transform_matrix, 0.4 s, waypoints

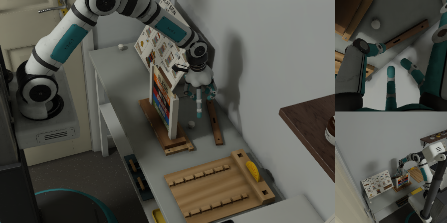R 657 23 163, 20 0 -98, 97 -13 19, 42, tips 0 -29 147, 112 -36 130, 17 23 146, -17 23 147, -113 -36 129. Base. Camera 55 -1212 1360, 26 68 -69, 95 -32 4
matrix: 0.128 0.972 0.196 0.657 0.991 -0.131 0.003 0.023 0.029 0.194 -0.981 0.163; gripper: 0.042; thumb: 0.000 -0.029 0.147; index: 0.112 -0.036 0.130; middle: 0.017 0.023 0.146; ring: -0.017 0.023 0.147; little: -0.113 -0.036 0.129
base: 0.000 0.000 0.000

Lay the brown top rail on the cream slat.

matrix: 0.223 0.975 0.000 0.724 0.975 -0.223 -0.001 0.003 -0.001 0.000 -1.000 0.049; index: 0.113 -0.037 0.129; ring: -0.017 0.024 0.147
